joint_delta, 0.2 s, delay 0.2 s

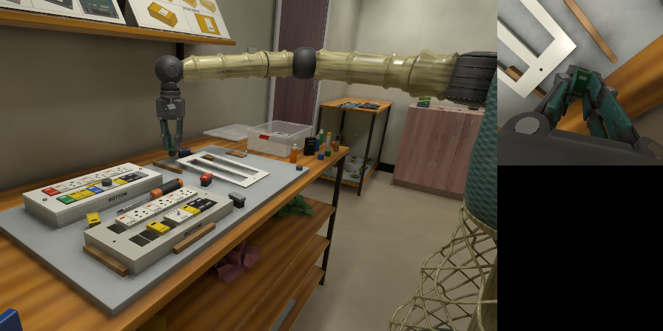R joints 94 61 80 74 94 85 -61, 830 -589 862, -1 0 -100, 96 -28 -1, 19. Torso joints 570. Base. Camera 841 388 1138, -26 -91 -34, -97 25 5

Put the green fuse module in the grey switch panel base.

R521478495532506512711490 B500500500
